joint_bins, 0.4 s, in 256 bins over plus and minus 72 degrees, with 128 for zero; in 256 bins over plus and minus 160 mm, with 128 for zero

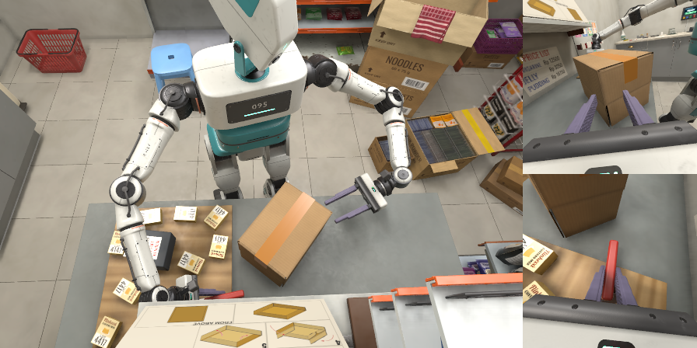R joints 79 41 -100 46 136 -67 -96, 605 -267 39, 10 60 -79, 99 -8 7, 22. L joints 28 61 -41 91 141 -64 -91, 453 177 134, 10 -96 -26, -99 -11 0, 60. Torso joints 361. Base. Camera 733 -180 1124, -44 14 -89, 29 96 1

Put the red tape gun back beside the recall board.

128 128 128 128 128 128 128 119 128 128 128 128 128 128 128 120 128 128 128 128
